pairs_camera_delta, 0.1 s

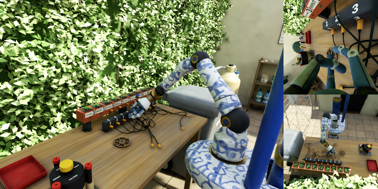R -75 128 1117, -78 62 -10, 57 77 30, 24, tips 0 29 102, 13 8 147, -14 8 146. Base. Camera 602, 4 -95 -32

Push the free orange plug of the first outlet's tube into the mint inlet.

position x=+31 y=+15 z=-18 rotation rx=-0.9 ry=-19.5 rz=-5.8 grip=+1 thumb thumb_x=+0 thumb_y=+0 thumb_z=+0 index index_x=+0 index_y=+0 index_z=+0 middle middle_x=+0 middle_y=+0 middle_z=+0 | base forward=+0 left=+0 turn_left=+0.0
